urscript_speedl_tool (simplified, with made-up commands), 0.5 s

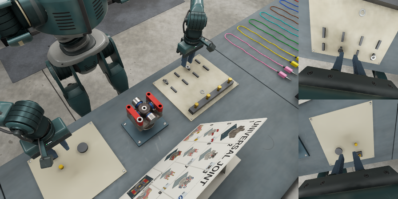R -270 599 209, 0 100 -1, -78 0 -63, 27. L 174 645 630, 1 100 0, -79 1 -61, 28. Base. Camera 716, 1 83 55, 100 -1 0

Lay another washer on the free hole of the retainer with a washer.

right: speedl(in_tool([0.000, 0.000, 0.000, 0.00, 0.00, 0.00]), a=5)
right: rq_move(192)
left: speedl(in_tool([-0.017, -0.048, 0.038, 0.00, 0.00, 0.00]), a=5)
left: rq_move(189)
set_base([0.000, 0.000, 0.000])
